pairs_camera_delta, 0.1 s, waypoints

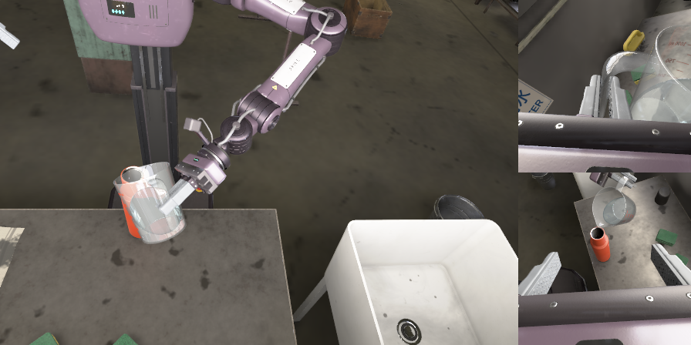R -448 -188 593, 62 57 54, -14 76 -64, 110. L -182 66 693, -64 70 -32, -57 -17 80, 10. Camera 944, 15 -63 -76

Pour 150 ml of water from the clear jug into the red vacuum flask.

R: position x=+0 y=+0 z=+1 rotation rx=-0.1 ry=+0.0 rz=+0.0 | L: position x=-3 y=-8 z=-1 rotation rx=-1.6 ry=+0.9 rz=-1.0 grip=-10
